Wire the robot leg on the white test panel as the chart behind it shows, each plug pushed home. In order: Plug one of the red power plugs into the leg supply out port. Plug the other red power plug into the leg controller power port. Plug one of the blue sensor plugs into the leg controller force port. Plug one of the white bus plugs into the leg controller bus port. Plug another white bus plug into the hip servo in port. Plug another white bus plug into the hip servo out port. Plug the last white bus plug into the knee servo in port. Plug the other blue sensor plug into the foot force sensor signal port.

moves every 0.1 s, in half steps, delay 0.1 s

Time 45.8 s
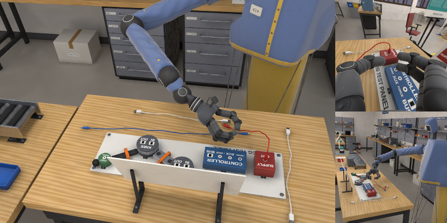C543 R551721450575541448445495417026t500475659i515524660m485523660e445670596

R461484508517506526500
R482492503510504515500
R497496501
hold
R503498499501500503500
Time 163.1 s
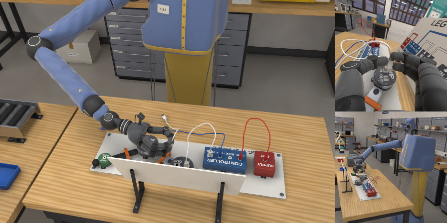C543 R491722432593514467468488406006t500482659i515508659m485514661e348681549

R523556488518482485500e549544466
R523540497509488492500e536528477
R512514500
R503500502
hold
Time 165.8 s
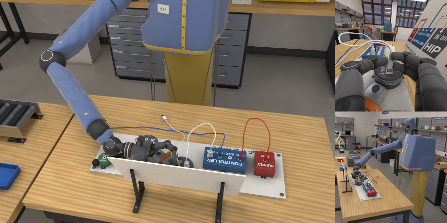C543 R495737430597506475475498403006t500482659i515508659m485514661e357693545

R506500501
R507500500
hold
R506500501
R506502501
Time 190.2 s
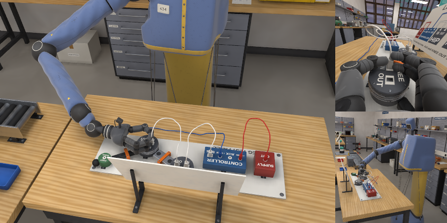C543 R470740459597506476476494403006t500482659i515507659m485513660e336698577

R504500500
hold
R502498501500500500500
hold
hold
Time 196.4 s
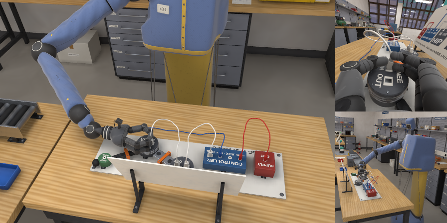C543 R470740459598506480480494402006t500482659i515507659m485513660e336697575

R499498502t500493501i500516501m500510500
R489494503t500492501i500516501m500511500
R474488506t500492501
R452478512t500497499i500504500m500503500
R435468516t500500499e468468535
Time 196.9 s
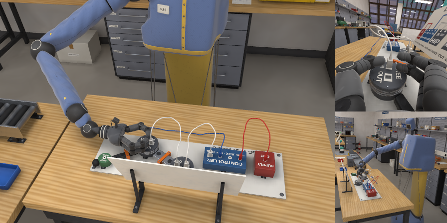C543 R466738460598506480480494402028t500474659i515524660m485524660e335696576

R426456520i500499500e464458539
R426450520501498503500
R437458521507494516500
R452470523513490530500
R470482524518488538500
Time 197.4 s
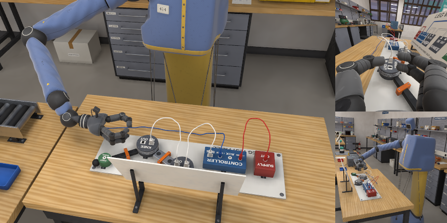C543 R446728465597515482483496402027t500475658i515524660m485524660e325683586

R478492527517486542500
R487500527515484546500e502394448
R493506528513482549500e513396434
R494514531510478552500e524404431
R493520535506478554500e530406432
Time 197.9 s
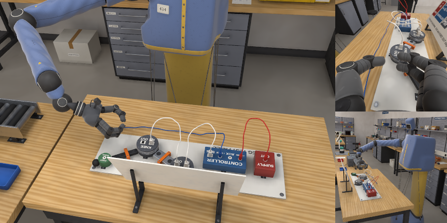C543 R441729473585553498495505400027t500475658i515524660m485524660e323658578

R489522544502478557500e529410438
R481520554499478557500e530412448
R470516561495482557500e521420468
R462512566492486558500e516426479
R458518561489492559500e523436476
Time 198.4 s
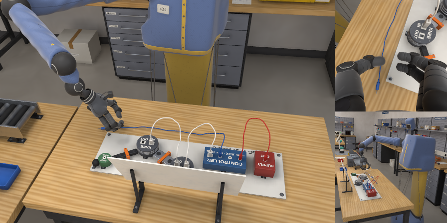C543 R433736487549587508509505400027t500475658i515524660m485524660e329635567

R459526548489498559500
R463536527492506558500
R470546513491510555500
R473552503495508541500
R475550499497504526500e531508458
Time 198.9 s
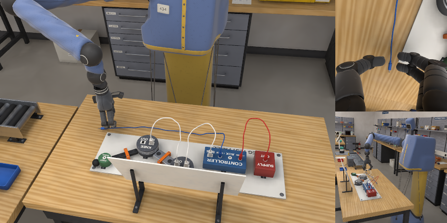C543 R422747496503600500504500400027t500475658i515524660m485524660e337624557

R483530502
R496508502499500506500
hold
hold
hold
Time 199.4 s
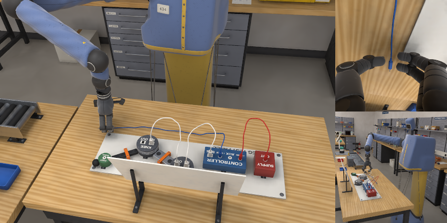C543 R418752495495600499502499400027t500475658i515524660m485524660e341625551

R499500502
R496502502500502500500
R496504502
R495506504500502500500
R494504503
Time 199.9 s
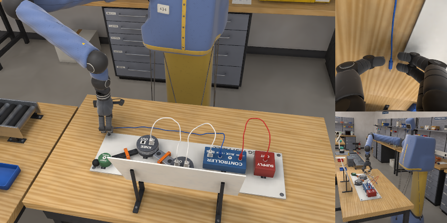C543 R417753496495600499501499400027t500475658i515524660m485524660e340626552

R495504501502502501500
R496504502
R496506502500502500500
R495506501
R495506501
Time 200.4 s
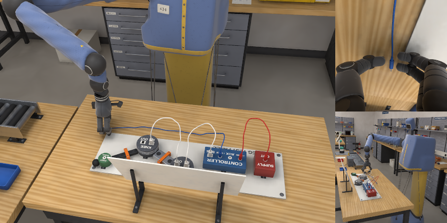C543 R415756496495600500499500400027t500475658i515524660m485524660e339627552

R496506502
R496506502
R503496502i500501501
hold
hold
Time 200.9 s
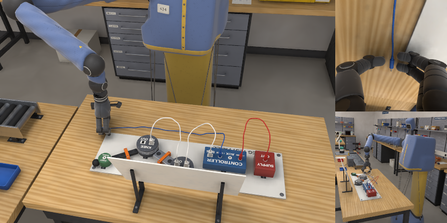C543 R414756496495600500499500400027t500475658i515523660m485524660e339628553

hold
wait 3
R500500504
R499500509
R498500511
R497498510
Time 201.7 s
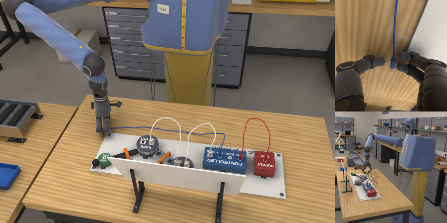C543 R414757497495600500499500400027t500475658i515523660m485524660e338628554

R499498506i500500501
hold
hold
Rt500501500i500499500
R504498500t500505500i500495500m500495500
R506496501i500495500
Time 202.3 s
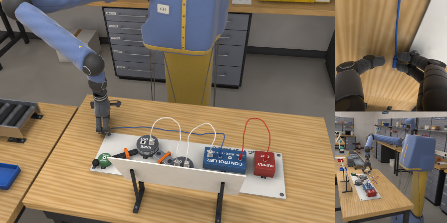C543 R413757498495600500499500400026t500475658i515523660m485524660e338628555

R506496501t500504500i500495500m500495500
Rt500503500i500495500m500495500
R503498502t500503500i500495500m500495500
Rt500503500i500495500m500495500
Rt500503500i500495500m500495500
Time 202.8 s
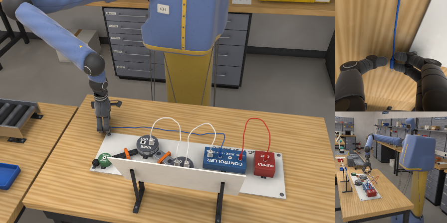C543 R414757498495600500499500400012t500481659i515515660m485516660e338628554

Rt500504500i500495500m500495500
Rt500504500i500494500m500495500
Rt500504500m500495500
Rt500500499i500499499m500499499
Rt500507495i500495496m500494496
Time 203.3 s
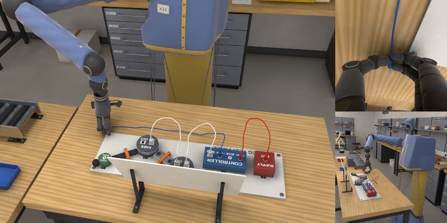C543 R414757498495600500499500400003t500485660i515509661m485511661e338628554

R502500501t500513491i500490493m500489493
Rt500517489i500487492m500486491
R502500501
R502502501t500518488i500486492m500484491
hold
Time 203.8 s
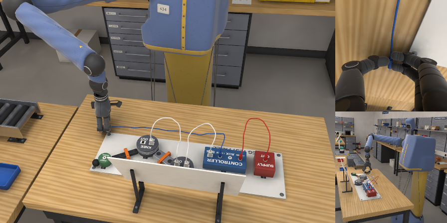C543 R414757498495600500499500400003t500485659i515508660m485511660e338629554

hold
R503470490499500497500
R505442480498502492500e487472523
R503438479494506474500e458474566
R500444479493508457500e430502605
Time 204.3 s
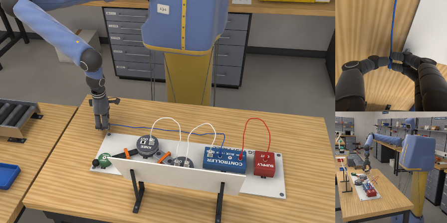C543 R414748494504600498497498400003t500485659i515508660m485511660e334624561

R495448476490510448500e423532622
R496450467489512443500e430546621
R497456457490514441500e444554606
R498458448491516439500e458560589
R497464436493518440500
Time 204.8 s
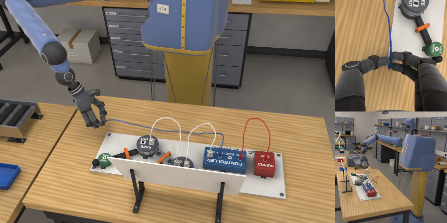C543 R414735484551585487483495402002t500485659i515508660m485511660e319634587

R495472428493520440500
R494476418493522440500
R492476413491522439500t500519487i500487491m500483490e495584520
R495468407486518439500
R500462408482512443500
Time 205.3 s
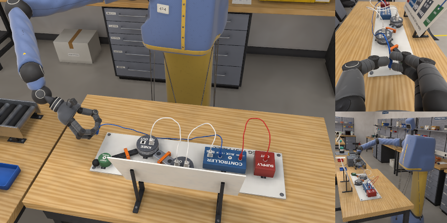C543 R413728463581551473467502406001t500485659i515506660m485511661e317649593

R509488420480502447500
R519520435478494450500
R528546456481494461500
R528554479486496476500
R521536496491498488500e522552482
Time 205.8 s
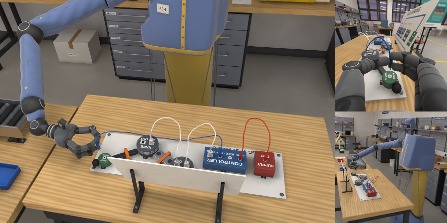C543 R417730445595511471470500404001t500485660i515505659m485511661e324676584

R511512502t500518488i500489493m500484491e509522492
R503500502499502497500t500516490i500490494m500485492e504510498
Rt500515491i500492495m500486493e504508498
hold
Ri500491495
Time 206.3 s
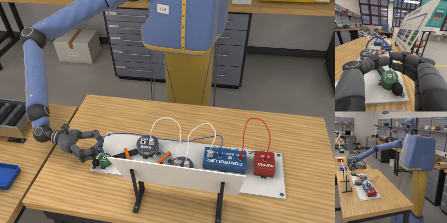C543 R419733445595506471471499404001t500485660i515505659m485512661e327681582

hold
hold
R503500502502500504500
R503504499505500507500
R504506498507500508500
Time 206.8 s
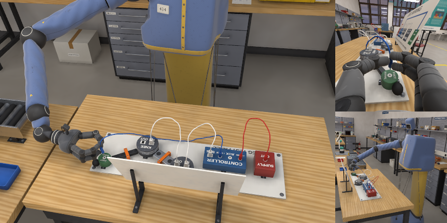C543 R419734445595508471471500404001t500485660i515505660m485512661e327681582

R504506498507500508500
R504506500507500508500
R504506500507502508500
R504506500507502508500
R504506500505500507500
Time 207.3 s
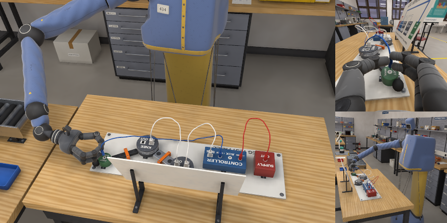C543 R419737444594516471470504405001t500485660i515505660m485512661e326677580

R505506499504500505500
R507506500502500504500
R509504501
R501496503500500500500t500516490i500490494m500485492
Rt500517489i500489493
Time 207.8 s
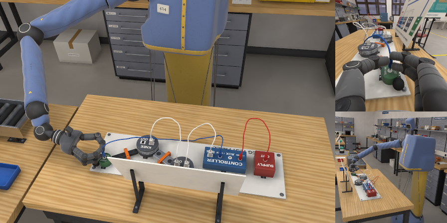C543 R420738444594520471469505405001t500485660i515505660m485512661e327675578

Rm500484491
R504496500
hold
hold
Rt500515490i500491494m500485492
R503496502501500503500
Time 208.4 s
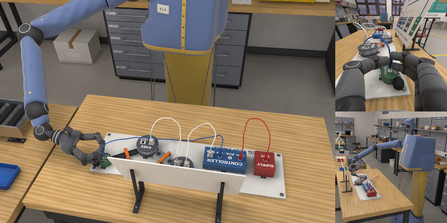C543 R420738444594520471470505405000t500486660i515505660m485512662e326675579

R501494503502500508500
R500492504505500512500
R502494504504500509500t500516490i500490494
R506498501t500515490
R504502500
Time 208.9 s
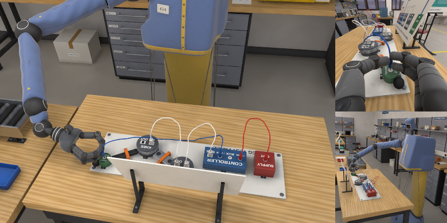C543 R420738444592526472469506405000t500486660i515505660m485512662e326671578

R504502500
hold
R506500501
R506502501
R502496501t500517489i500489493m500484491
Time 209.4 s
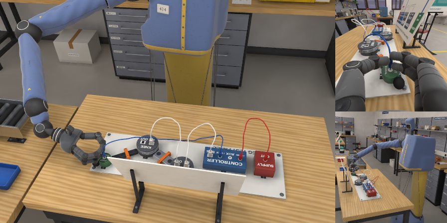C543 R420739444592526472469506405000t500486660i515505660m485512662e326671578

Rt500518488i500488492m500483491
hold
R503498502
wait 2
Rt500517489i500489493m500484491
R502498501t500515490i500490494m500485492
R501498503
R501500503
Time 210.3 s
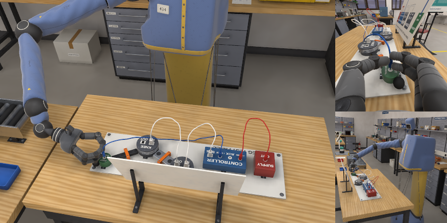C543 R420739444592527472469506405000t500486660i515505660m485512662e326671578

hold
R502502501t500516489i500490493
R503506502t500518488i500488492m500483490
R503508502t500520486i500487491m500482489
R503510502i500486491m500481489
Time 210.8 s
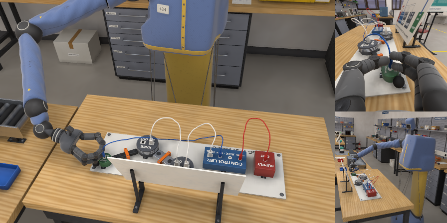C543 R420740444592526472469506405000t500486660i515505660m485512662e326672578

R503510502
R503512502
R503514502
R502516501
R502516501
